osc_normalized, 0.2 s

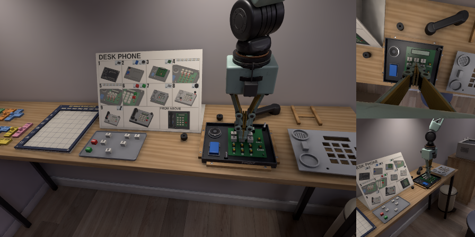R 413 -601 64, 0 0 -100, -100 0 0, 0. Camera 480 -83 520, 21 -77 -61, -98 -18 -11

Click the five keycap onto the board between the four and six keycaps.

[0.000, 0.000, -0.020, 0.000, 0.000, 0.000, 1.00]
